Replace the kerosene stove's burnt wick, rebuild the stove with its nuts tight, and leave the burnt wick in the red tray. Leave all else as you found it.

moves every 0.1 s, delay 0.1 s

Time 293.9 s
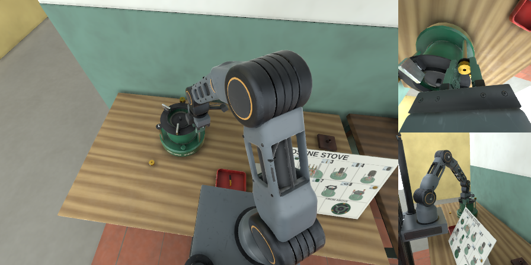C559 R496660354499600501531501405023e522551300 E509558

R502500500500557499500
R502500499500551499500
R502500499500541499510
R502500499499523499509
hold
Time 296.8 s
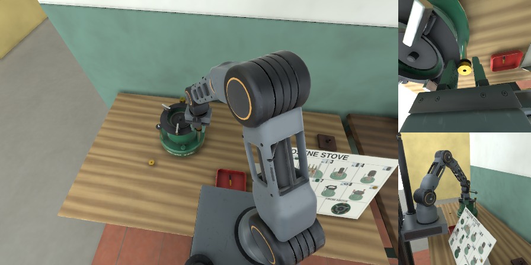C559 R496660354500600500600500492032e522551300 E509558

R500500500499441500500
R500500500499442500500
R500500500500442501500
R500500500500442501500
R500499500500442500500
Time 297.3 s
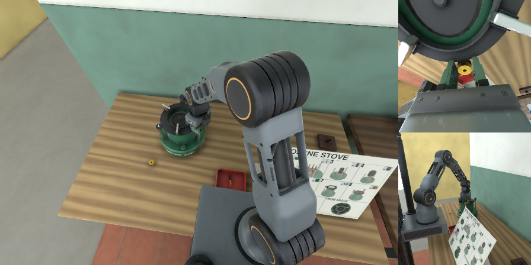C559 R496660354500600500541500591032e522551300 E509558

R500499500500442500500
R500500500500442500500
R501500500500442500500
R500500500500442500500
R500500500500442500500
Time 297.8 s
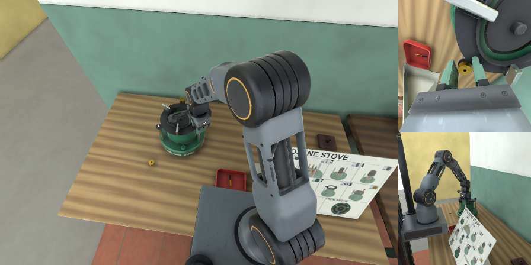C559 R496660354500600500446500584032e522551300 E509558

R500500500499443500500
R500500500499450500500
R500500500500460501468
R500500500500476501500
hold
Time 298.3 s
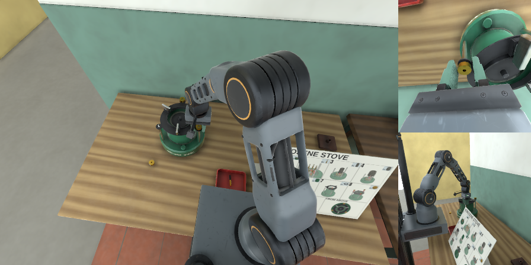C559 R496660354500600500400500502032e522551300 E509558

hold
hold
hold
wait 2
R500500500500517500500
R500500500500535499500
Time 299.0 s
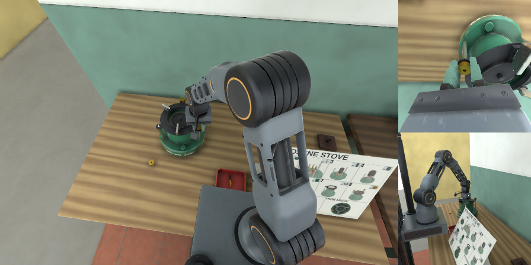C559 R496660354500600500400500495023e522551300 E509558

R500500500500547499500
R500500500500554499500
R500500500500557499500
R501500500500557499500
R501500500500557499500
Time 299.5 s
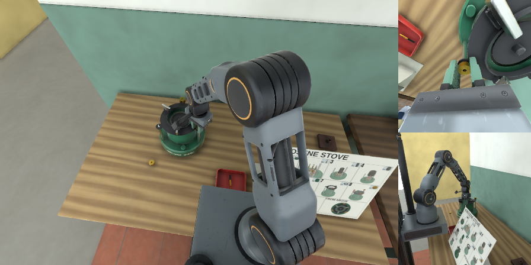C559 R496660354499600500442499581023e522551300 E509558

R501500500500558499500
R501500500500558499500
R501500500500558499500
R501500500500558499500
R500500500500558499500
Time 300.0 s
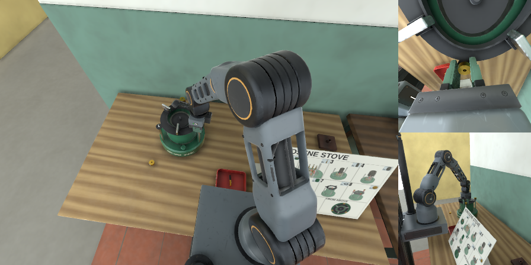C559 R496660354499600500536500593023e522551300 E509558

R500500500499558499500
R500500499500557499500
R500500499500558499500
R500500500500558499500
R500500500500558499500
